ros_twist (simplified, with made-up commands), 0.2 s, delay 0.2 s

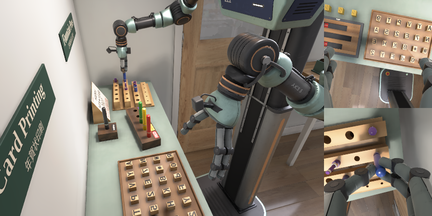R 398 -562 127, 0 -10 -99, -30 -95 10, 3, tips 0 -10 144, 12 9 146, -12 9 146. L 402 264 269, 37 0 -93, 0 -100 0, 126, tips 0 75 145, 12 -74 147, -12 -74 147. Base. Camera 617 558 625, -31 -77 -56, -93 38 0

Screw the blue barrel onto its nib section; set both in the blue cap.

right_twist: {linear: {x: -0.007, y: -0.003, z: 0.000}, angular: {x: 0.04, y: -0.01, z: 2.03}}
right_gripper: {position: 0.000}
right_thumb: {thumb_x: 0.000, thumb_y: 0.000, thumb_z: 0.000}
right_index: {index_x: 0.000, index_y: 0.000, index_z: 0.000}
right_middle: {middle_x: 0.000, middle_y: 0.000, middle_z: 0.000}
left_twist: {linear: {x: 0.000, y: 0.000, z: 0.000}, angular: {x: 0.00, y: 0.00, z: 0.00}}
left_gripper: {position: 0.126}
left_thumb: {thumb_x: 0.000, thumb_y: 0.000, thumb_z: 0.000}
left_index: {index_x: 0.000, index_y: 0.000, index_z: 0.000}
left_middle: {middle_x: 0.000, middle_y: 0.000, middle_z: 0.000}
cmd_vel: {linear: {x: 0.000, y: 0.000}, angular: {z: 0.00}}
